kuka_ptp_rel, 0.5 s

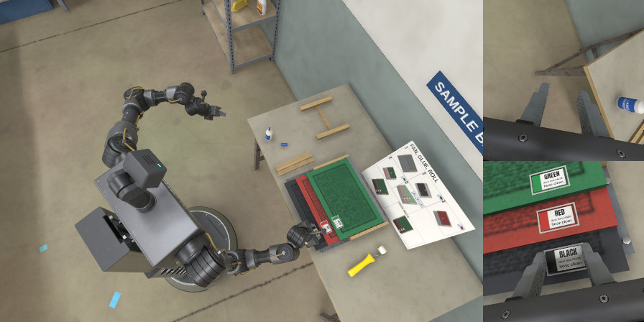R joints 9 3 32 110 -44 -82 -148, 519 -436 799, 54 -19 -82, -33 -94 0, 49. L joints 47 53 -49 111 -68 -41 -22, 569 328 876, 56 -10 -82, 45 -80 41, 40. Torso joints 740. Base. Camera 156 -376 2161, 23 30 -92, 75 -66 -3

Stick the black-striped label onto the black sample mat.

R: PTP_REL {A1 -0.21, A2 -0.29, A3 -0.23, A4 0.06, A5 2.44, A6 0.07, A7 -2.27}
R: GRIP(44.2)
L: PTP_REL {A1 0.05, A2 -0.04, A3 -0.02, A4 0.07, A5 -0.12, A6 -0.06, A7 0.14}
